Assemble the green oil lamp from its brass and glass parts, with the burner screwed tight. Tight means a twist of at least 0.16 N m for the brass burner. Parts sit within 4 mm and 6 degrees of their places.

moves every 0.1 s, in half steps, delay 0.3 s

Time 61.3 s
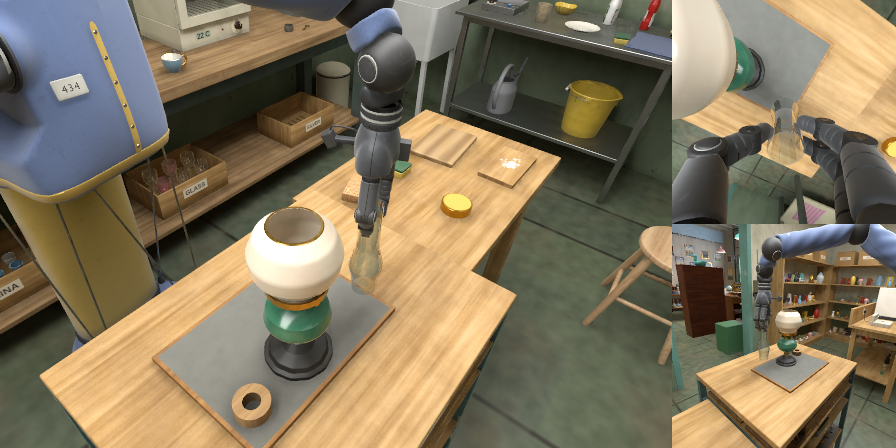C540 R521620402500600500522500597030t500473676i515525678m485527678e412506381

R496388501m500489497e488456547
R489390495t500511496e485458546
R482394488e480460542
R471398478i500493498e474460537
R461402471e465452541
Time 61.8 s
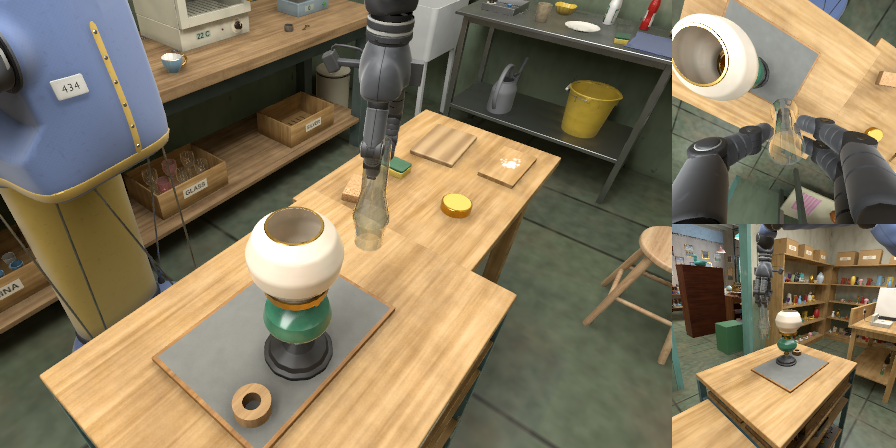C540 R520590402500600500522500597030t500473676i515525678m485527678e406493391

R450414461e454448536
R442426453e448456520
R433442444e446470498
R427460438e443478480
R428484440e444486467
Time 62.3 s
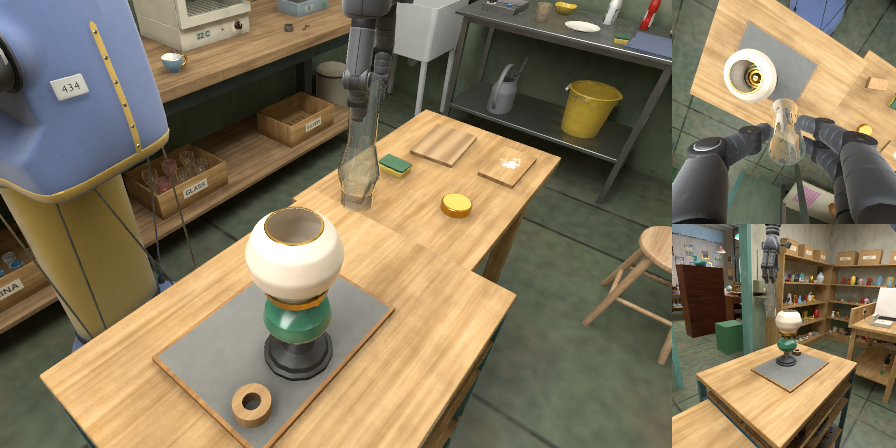C540 R510565393500600500522500597030t500473676i515525678m485527678e393479399

R437500446e451494463
R458514466e469506465
R478520486e489510473
R493518500e502510484
R499510506e503508491
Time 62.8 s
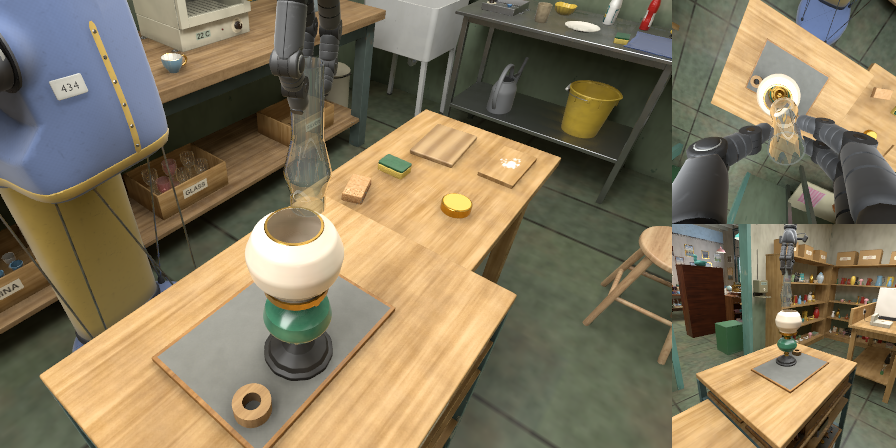C540 R492560376501600500522500597030t500473676i515525678m485527678e377475389

Re505506497
hold
hold
hold
R499516506
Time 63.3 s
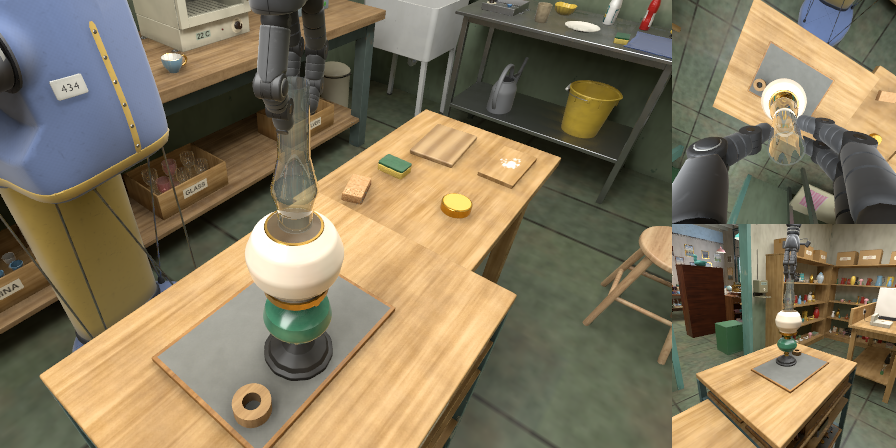C540 R491563375500600500522500597030t500473676i515525678m485527678e377476387

R498536508
R497556507
R498568501e502532453
R499574503e505534453
R498568504e507534457
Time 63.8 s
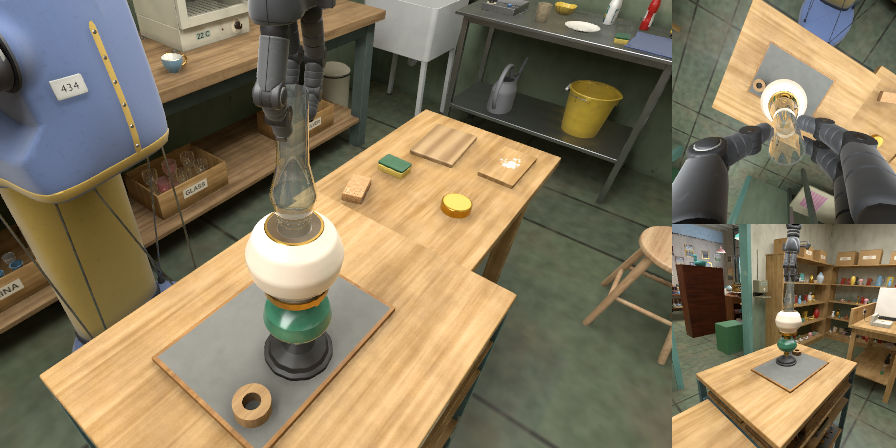C540 R491569376500600499522501597030t500473676i515525678m485527678e377479382

R499552506e507528467
R499534506e506520477
R499518506e504514485
R498508504e503510491
Re503508493
